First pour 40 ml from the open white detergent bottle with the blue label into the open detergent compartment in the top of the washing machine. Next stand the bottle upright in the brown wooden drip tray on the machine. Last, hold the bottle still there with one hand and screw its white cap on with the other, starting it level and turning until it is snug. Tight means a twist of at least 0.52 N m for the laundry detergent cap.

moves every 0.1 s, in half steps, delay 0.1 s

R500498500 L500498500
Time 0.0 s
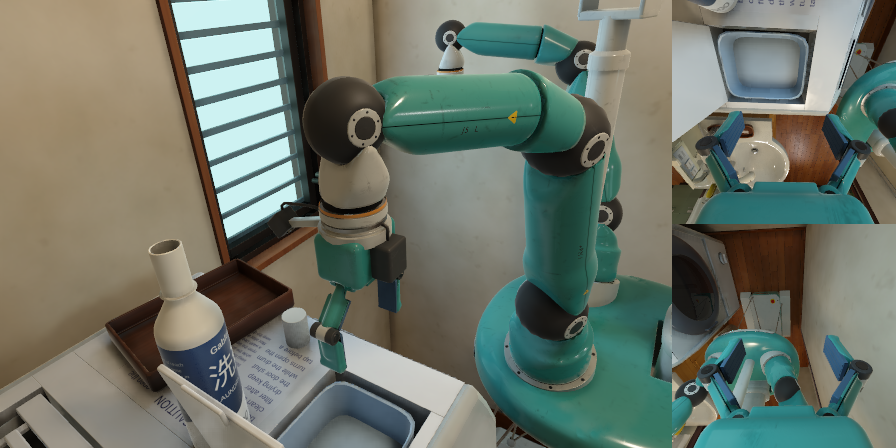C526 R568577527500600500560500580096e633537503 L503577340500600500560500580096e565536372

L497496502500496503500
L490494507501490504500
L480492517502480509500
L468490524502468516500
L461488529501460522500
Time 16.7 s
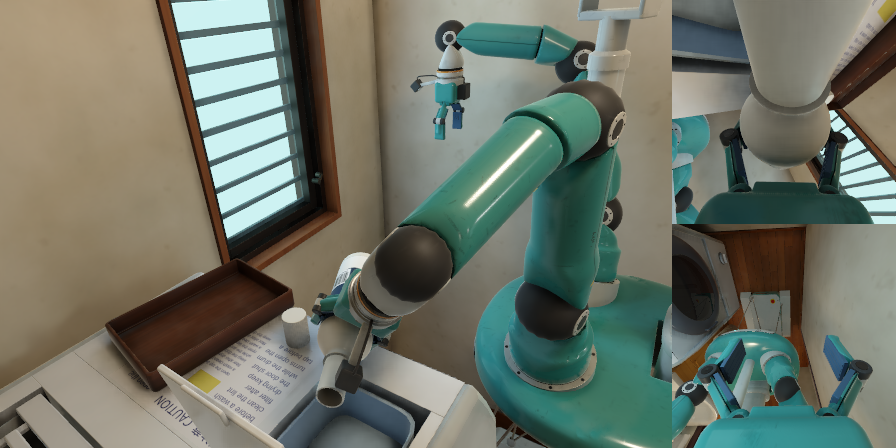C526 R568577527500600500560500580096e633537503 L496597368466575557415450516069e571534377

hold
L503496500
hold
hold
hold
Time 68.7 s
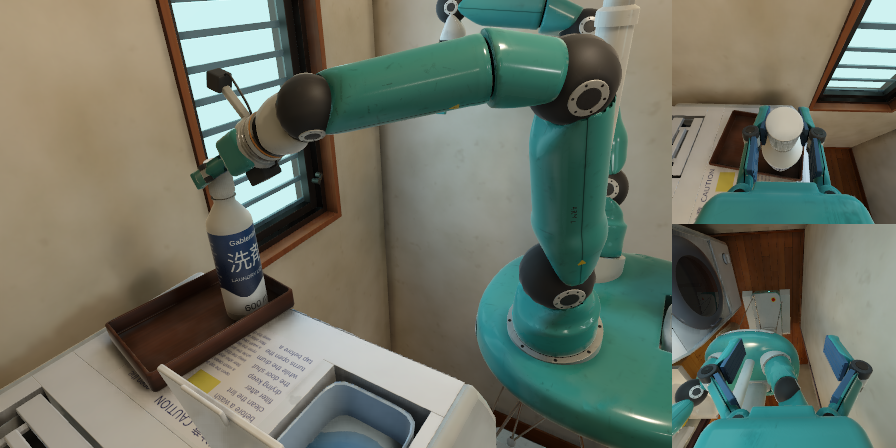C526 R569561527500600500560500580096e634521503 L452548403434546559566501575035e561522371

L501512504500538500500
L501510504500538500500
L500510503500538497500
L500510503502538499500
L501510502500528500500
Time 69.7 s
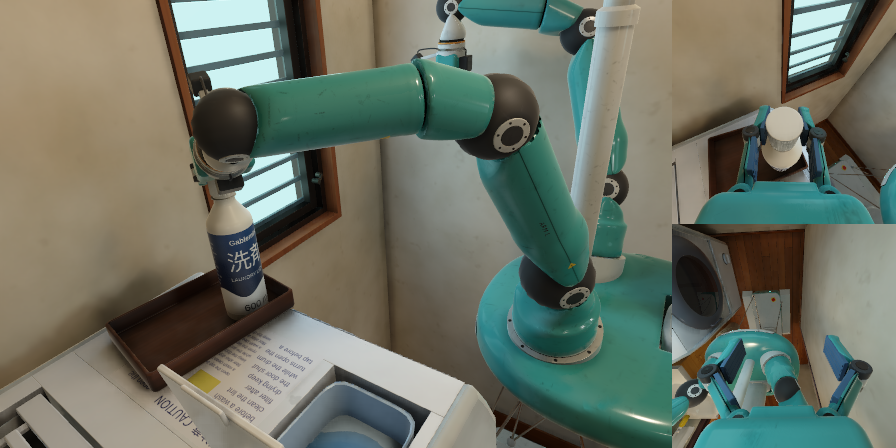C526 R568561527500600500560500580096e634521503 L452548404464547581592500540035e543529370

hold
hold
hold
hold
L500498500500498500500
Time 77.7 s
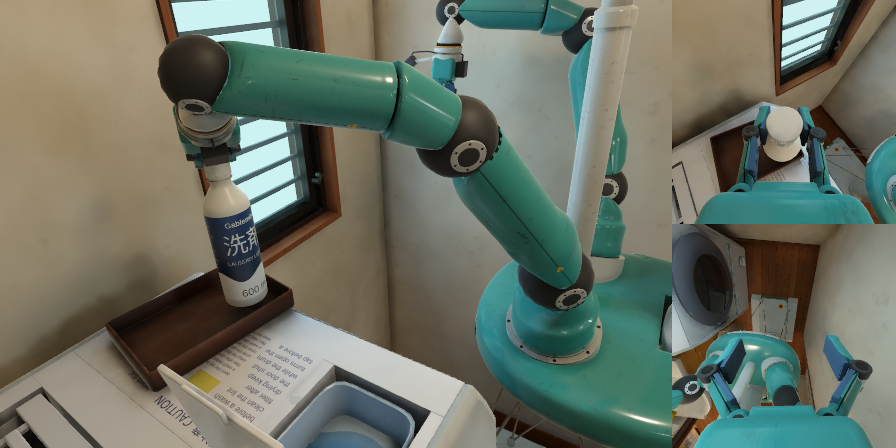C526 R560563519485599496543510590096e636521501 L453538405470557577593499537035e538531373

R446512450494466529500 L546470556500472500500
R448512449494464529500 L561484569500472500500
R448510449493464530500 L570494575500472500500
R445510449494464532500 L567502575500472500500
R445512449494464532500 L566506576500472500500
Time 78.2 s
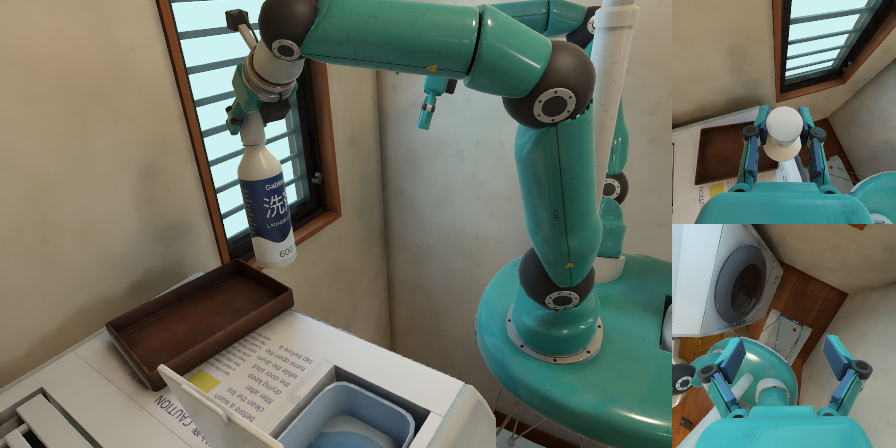C526 R545567505463591482507522597096e636520501 L468534423451557566580499560035e566521370

R445512449493464530500 L566508576500472500500
R446512450493464530500 L565506574500474500500
R446510450494464529500 L561504569502476499500
R445510449494466529500 L545502551502482499500
R445512449494466532500 L528500531502488499500
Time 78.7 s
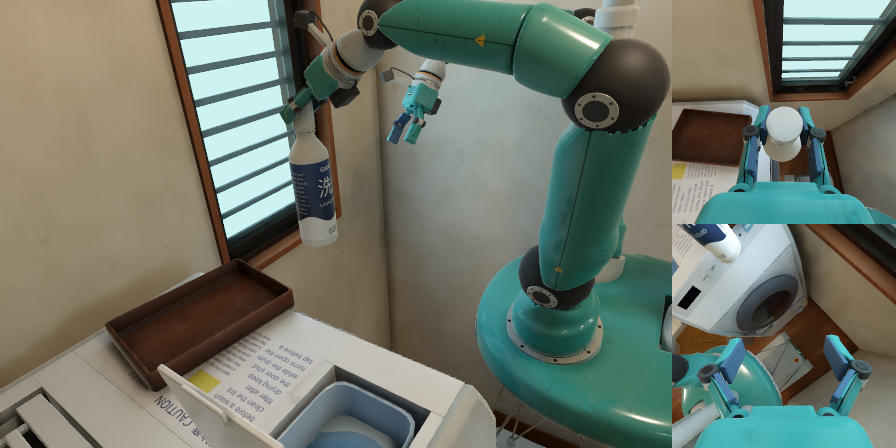C526 R531570493450579464471524593096e630521502 L484536441437557553564499577035e571522363

R446512448494464532500 L513500515
R448510449493464530500
R448510449493464530500 L499498498500500500500
R448510449493464530500
R448510449493464530500
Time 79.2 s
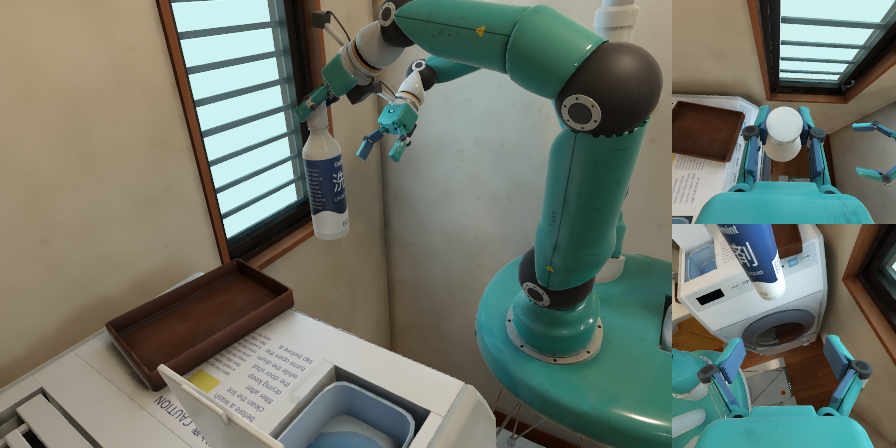C526 R514574477447560440433514573096e613526504 L487536446435557550560499580035e570523363

R448510449494466529500
R451508447495474524500
R457504445496480518500
R470500455497488510500
R481498471
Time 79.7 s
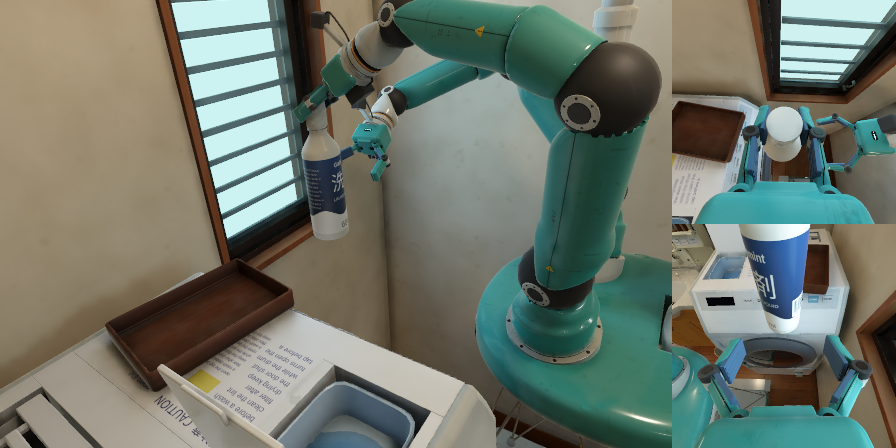C526 R501577463454547425415500553096e597533502 L487536446434557550560499580035e570523363

R494498485
R499498496
hold
hold
hold
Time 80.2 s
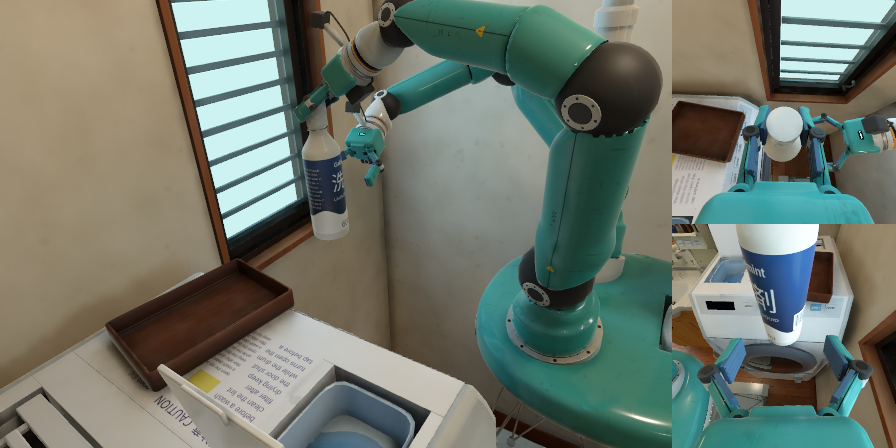C526 R499577460454546424415500552096e596533501 L487536446435557550560499580035e570523363

hold
R502496499 L504496499
hold
R502496499
hold
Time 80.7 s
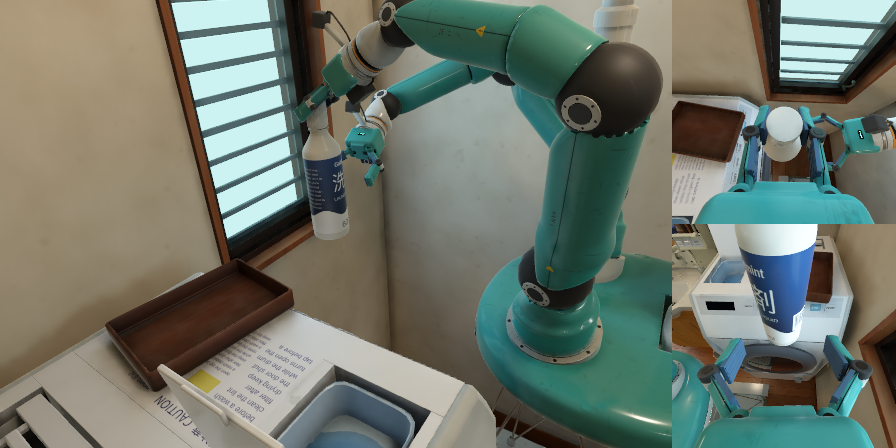C526 R499577460453546424415500553096e596533501 L488536446434557550560499580035e570523363

hold
R496496488
R488496477
R479498461500500503500
R473498453
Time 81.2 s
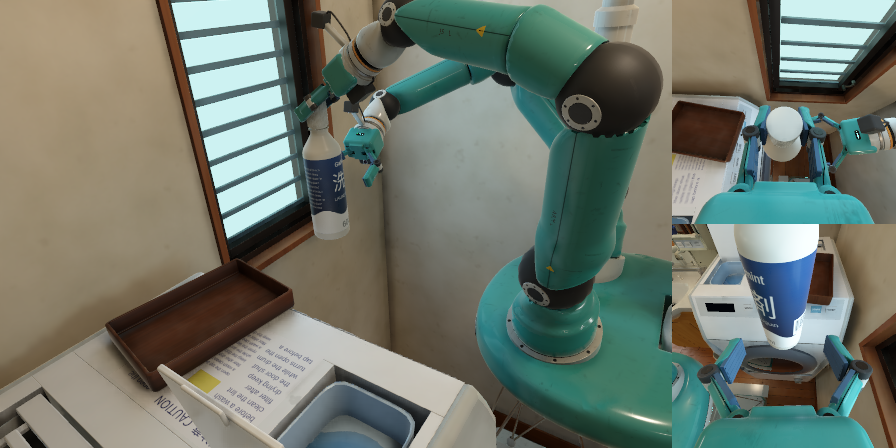C526 R498576458454546424415500552096e595533499 L488536446434557550560499580035e570523363

R470496450
R472494449
R478496459
R484496472
R492496486
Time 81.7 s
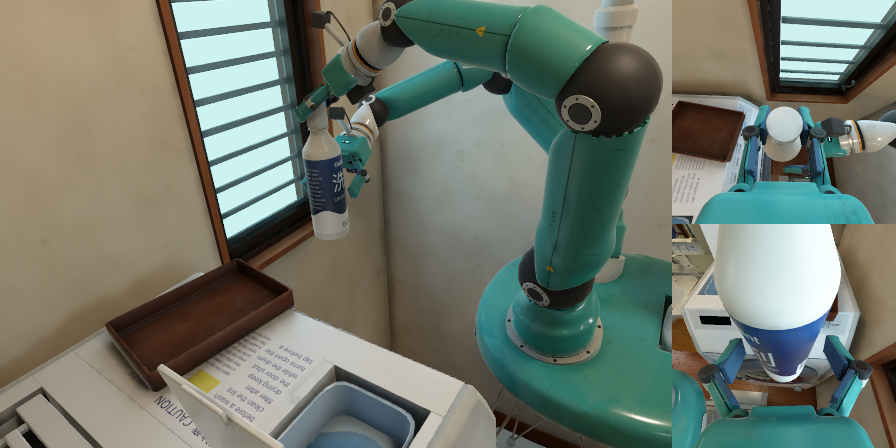C526 R490576445453545424415500552096e588536493 L488536446434557550560499580035e570523363

hold
hold
R503496500500500500460
R503498500500500500460
R502498499500500500460
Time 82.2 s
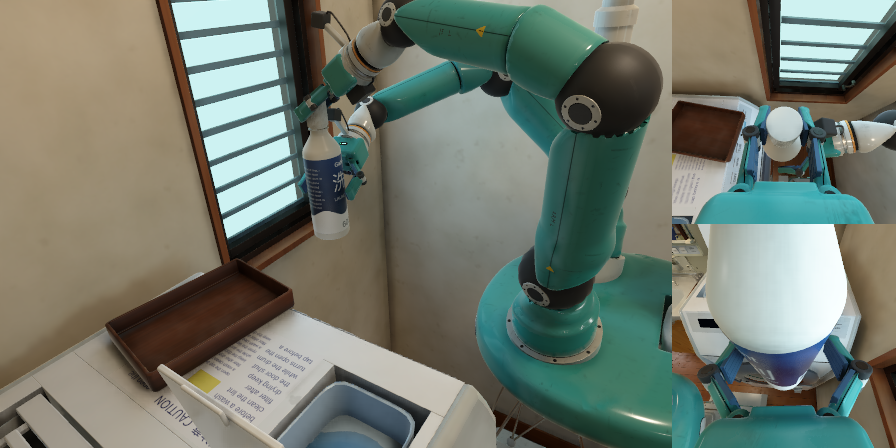C526 R489576443453545424415500552092e587537492 L488536446435557550560499580035e570523363

R500498500500500500460
R500498500500500500460
R500498500500500500490
R500498500500500500490
R502498499500500500490
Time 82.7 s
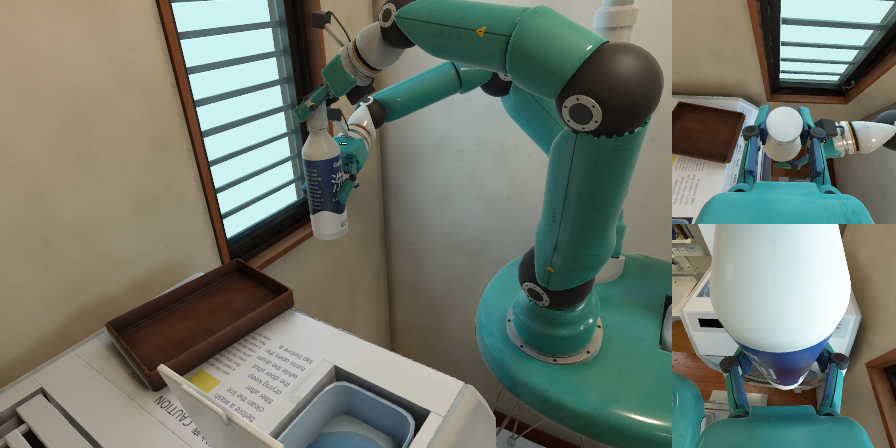C526 R489576443453545424415500552070e587537492 L487536446434556550560499580035e570523363

hold
hold
R500496500
hold
hold
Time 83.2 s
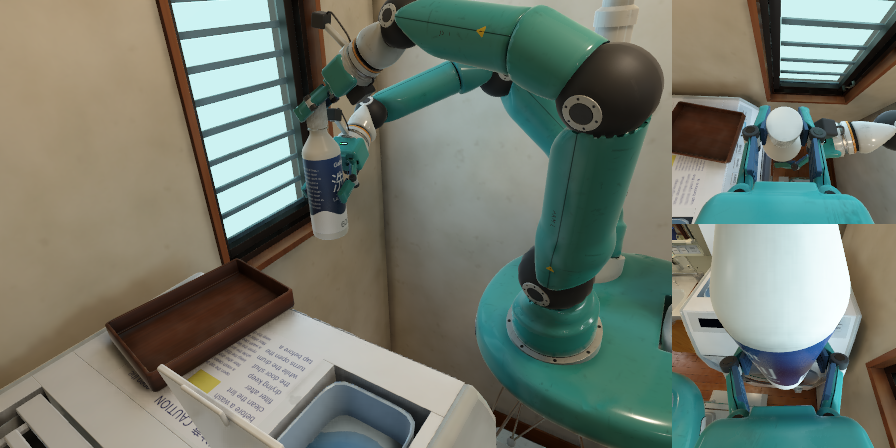C526 R489576443453545424415499552070e587537492 L487536446434556550560499580035e570523363

L504498499499514498500
L506498501499528498500
L504496499499532498500
L504496499499530498500
L503496500499520498500
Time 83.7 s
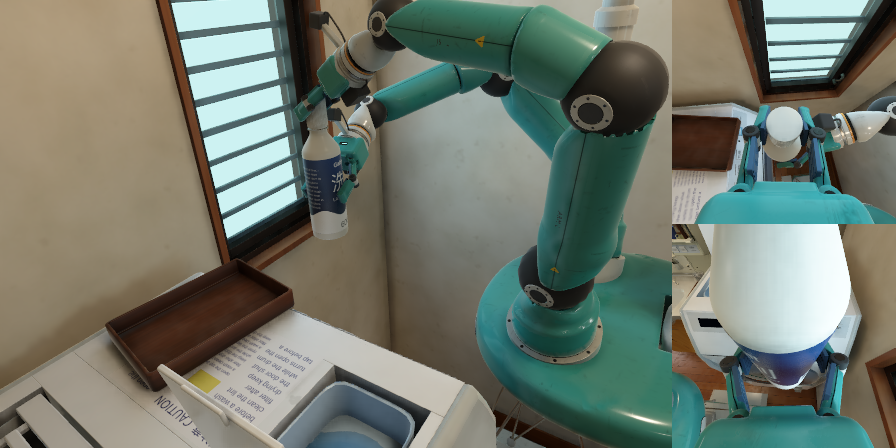C526 R489576443453546424415500552070e587537492 L488536446443556560572499569035e571523363

hold
hold
hold
L503498498499516498500
L504498499499530498500
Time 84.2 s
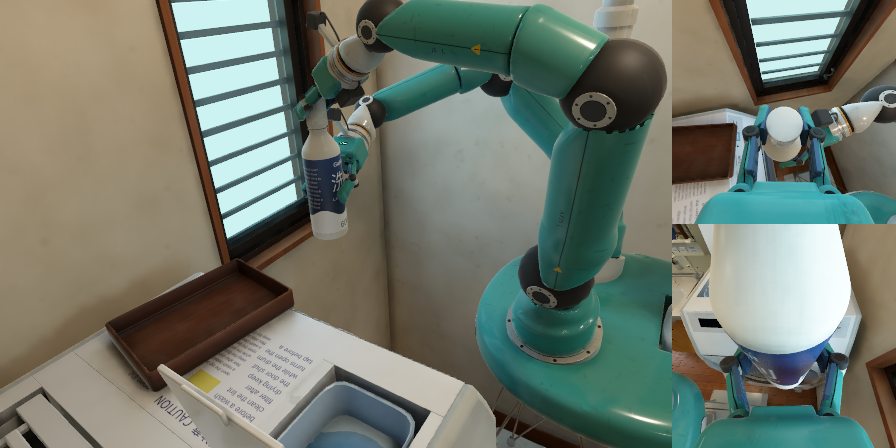C526 R489576443453546424415500552070e587537492 L488536446450556566579499561035e571522365

L504496499499536498500
L504496499499534498500
L504496499499522498500
hold
hold
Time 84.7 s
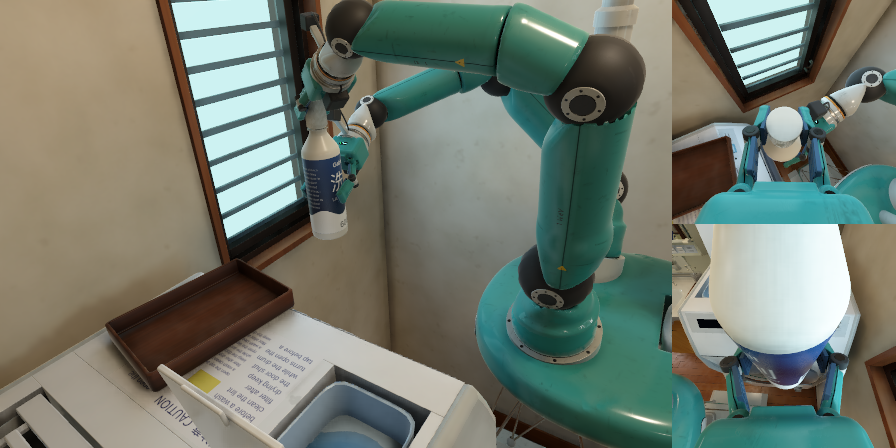C526 R489576443452546425416500554070e587536491 L488536447468556576592499540035e568521368

L504496499499514498500
L504496499499524498500
L503496498499526498500
L504496499499526498500
L506496498499518498500
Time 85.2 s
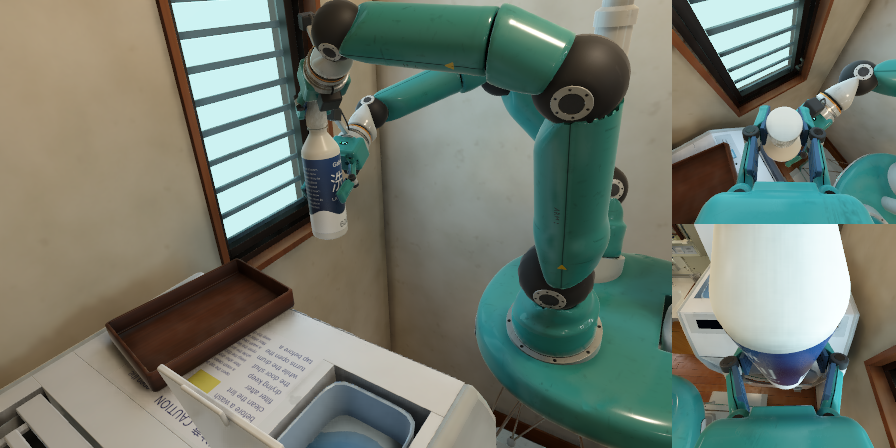C526 R489576443451546425416500554070e588536491 L488536447478556580596499527035e564521371

hold
hold
L503496498497506500500
hold
R502500499500494500526
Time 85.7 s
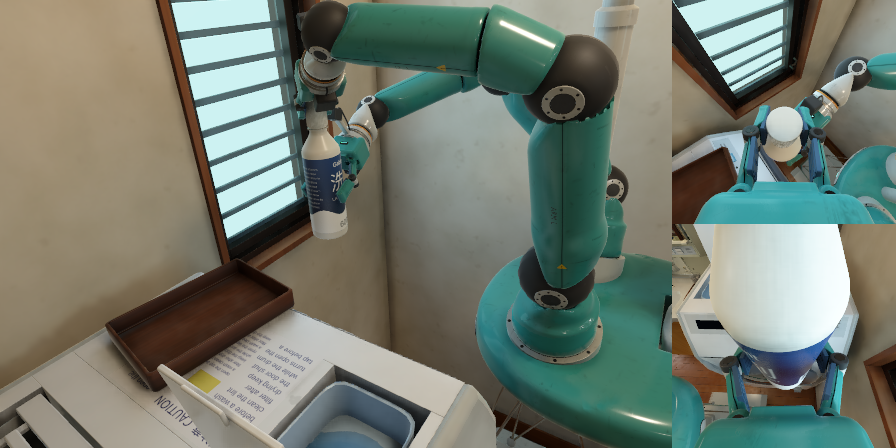C526 R489576443451545425416499554070e588536492 L489536447481556581597499523035e564521371

hold
hold
L502496499
hold
hold
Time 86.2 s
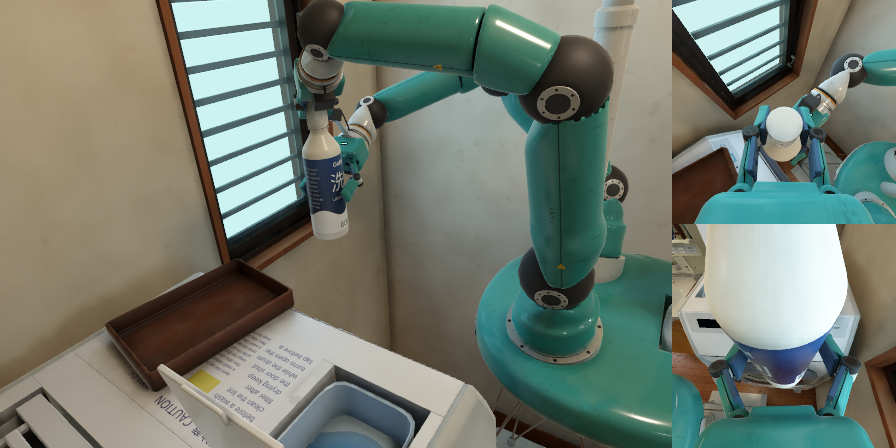C526 R489576443453545425415499553091e587537492 L489536446484557581598499521035e563521372

hold
hold
hold
R512496516
R523496535500502500500 L500496497
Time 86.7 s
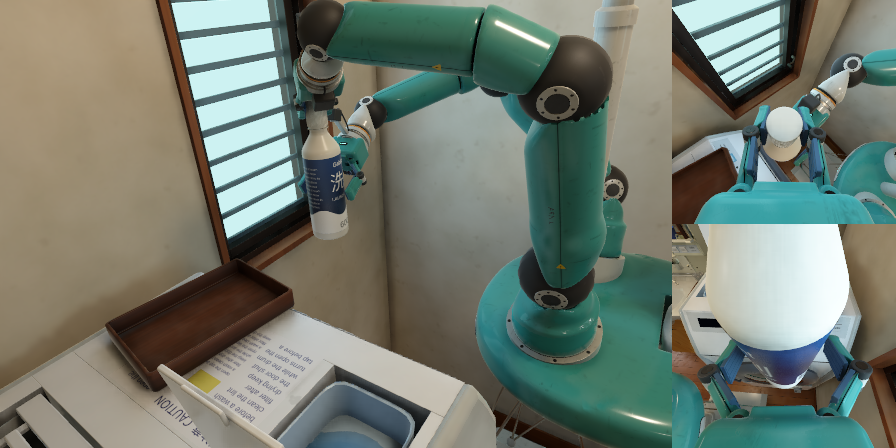C526 R489576443453545424415499552096e587537492 L489536447483557581598499521035e563521372

R536496555 L492494489500494500500
R544496570500502500500 L481492477500488500500
R549496576500502500500 L461490457501478502500
R547496574 L443488440501468502500
R538496559 L435486431498464501500
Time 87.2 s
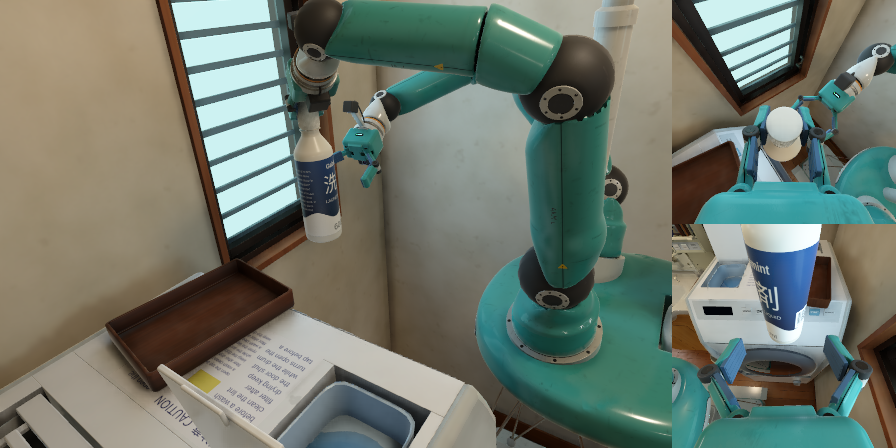C526 R500576461451545425416499554096e599532502 L482535440473556579594499533035e564521371

R527498540 L431488429498462501500
R513498520 L428492426500462500500
L428496426501460502500
R502498499500502500500 L430496425500460503500
L431498427498462501500
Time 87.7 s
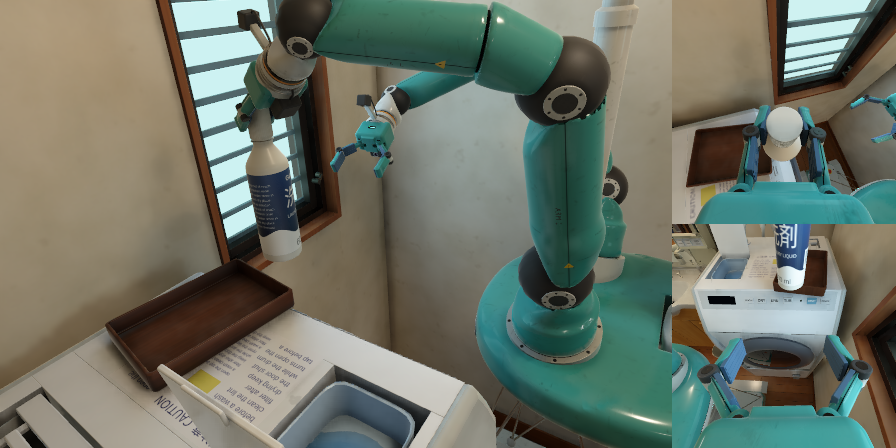C526 R505576469451545425416499554096e602531504 L462534420447556564577499564035e561521372

L435502431500464500500
L442508438500466500500
L458520454498476501500
L475534473498486501500
L490542487500492500500
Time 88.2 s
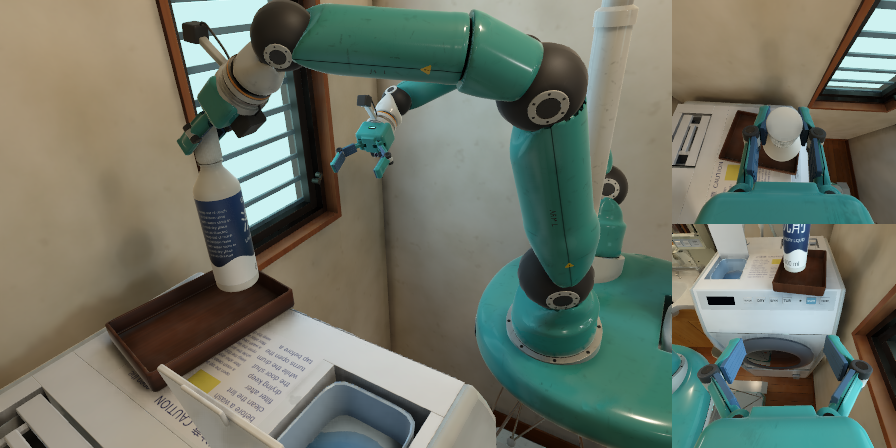C526 R505576469451545425416499555096e602531504 L447538404432556547557500582035e557522373

L499542496
L502534499
L503524500
L503512500
L502504499
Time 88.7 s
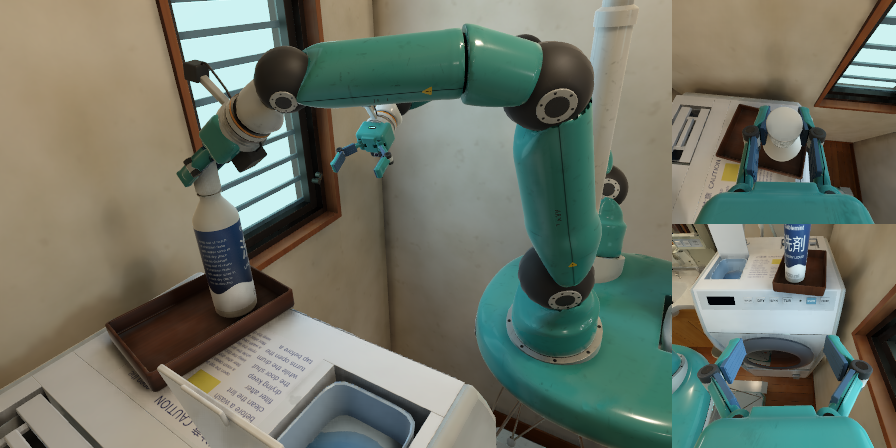C526 R505576469451545425416499555096e602531504 L446547403431556545555500584035e558522372

hold
hold
hold
L503498500500500500529
hold
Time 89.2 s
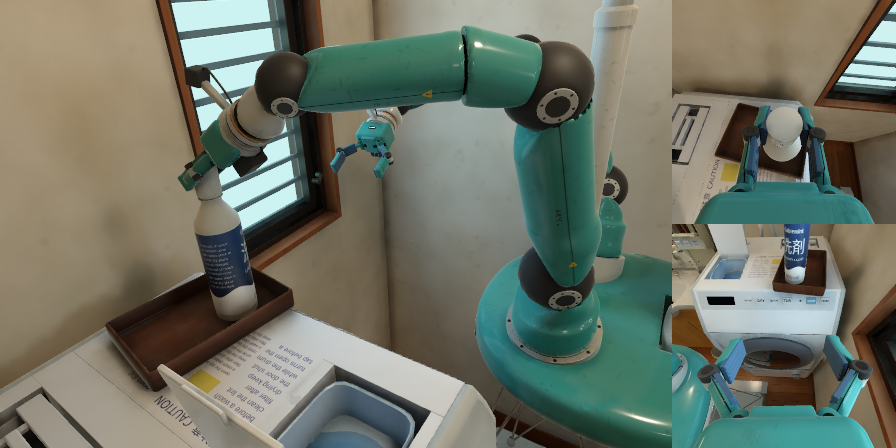C526 R505576469451545425416499555096e602531504 L446548403431556545555500584035e558522372

hold
hold
hold
hold
hold
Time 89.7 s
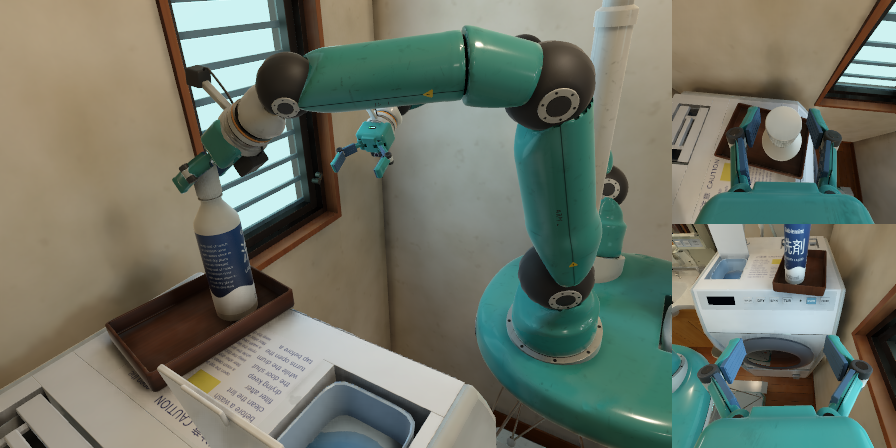C526 R505576469451545425416499555096e602531504 L447548403431556545555500584065e559522372

hold
hold
hold
L513490490500500500532
L529482481
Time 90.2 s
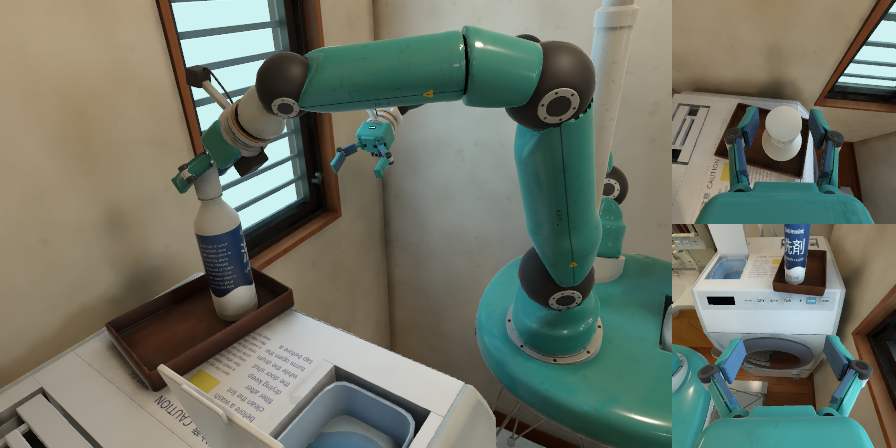C526 R505576469451545425416499555096e602531504 L447548403431556545555500584064e559522372

R502496499 L552470466
L568460455
L575456450
L573460454
L555468467
